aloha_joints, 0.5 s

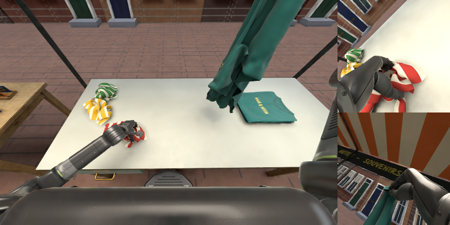R joints 101 39 -12 81 74 -63 1, 463 -284 1680, 79 55 -26, 22 15 96, 0, tips 14 40 125, 21 52 126, 4 54 127, -13 47 122, -27 49 109. L joints 6 44 -38 119 9 -68 52, 375 215 823, 1 0 -100, -100 0 -1, 81, tips 15 1 125, 21 -94 126, 4 -94 125, -12 -95 122, -27 -92 108. Torso joints 381. Base. Head 0 54. Camera 65 -1 1464, 59 0 -81, 0 -100 0
[0.106, 0.766, -0.669, 2.072, 0.153, -1.180, 0.904, 0.84, 0.015, 0.001, 0.125, 0.021, -0.094, 0.126, 0.004, -0.094, 0.125, -0.012, -0.095, 0.122, -0.027, -0.092, 0.108, 1.763, 0.675, -0.208, 1.416, 1.299, -1.106, 0.020, 0.00, 0.014, 0.040, 0.125, 0.021, 0.052, 0.126, 0.004, 0.054, 0.127, -0.013, 0.047, 0.122, -0.027, 0.049, 0.109, 0.381, 0.000, 0.000, 0.000, -0.002, 0.942]

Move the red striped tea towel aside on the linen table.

[0.106, 0.766, -0.669, 2.072, 0.153, -1.180, 0.904, 0.68, 0.015, -0.006, 0.125, 0.021, -0.087, 0.126, 0.004, -0.084, 0.125, -0.012, -0.085, 0.122, -0.027, -0.086, 0.109, 1.763, 0.675, -0.208, 1.416, 1.299, -1.105, 0.020, 0.00, 0.020, 0.074, 0.109, 0.019, 0.032, 0.117, 0.005, 0.042, 0.121, -0.013, 0.047, 0.122, -0.027, 0.048, 0.109, 0.381, 0.000, 0.000, 0.000, -0.002, 0.942]
